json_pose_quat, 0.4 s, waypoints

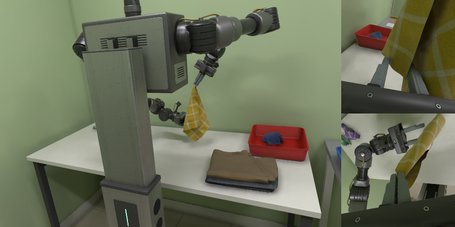R 475 -104 390, -12 53 -84, -16 -84 -51, 2. L 493 -90 155, -4 -99 -14, -100 4 0, 34. Base. Camera -789 -499 636, 87 39 -30, 39 -92 -8
{"right": {"position": [0.475, -0.104, 0.390], "rotation": [0.273, -0.957, 0.059, 0.081], "gripper": 0.002}, "left": {"position": [0.493, -0.090, 0.155], "rotation": [0.472, 0.525, -0.543, 0.454], "gripper": 0.034}, "base": [0.000, 0.000, 0.000]}

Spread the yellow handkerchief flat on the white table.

{"right": {"gripper": 0.004}, "left": {"position": [0.491, -0.091, 0.155], "gripper": 0.000}}
